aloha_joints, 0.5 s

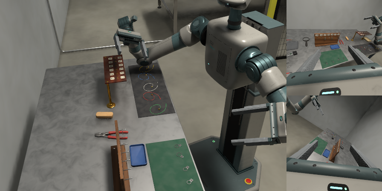R joints 43 35 -1 122 -76 80 -38, 530 -144 362, 21 95 -22, 92 -12 38, 128. L joints -9 58 68 121 -62 92 2, 388 486 346, 66 -63 -40, -54 -77 33, 109. Torso joints 695. Camera 944 1062 1067, -28 -75 -60, -92 39 -5
[-0.151, 1.004, 1.179, 2.105, -1.090, 1.611, 0.036, 0.85, 0.752, 0.605, -0.022, 2.131, -1.330, 1.389, -0.665, 1.00, 0.695]

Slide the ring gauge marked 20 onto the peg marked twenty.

[-0.154, 1.057, 0.828, 2.321, -1.431, 1.324, 0.177, 0.54, 0.752, 0.605, -0.021, 2.131, -1.330, 1.388, -0.665, 1.00, 0.695]
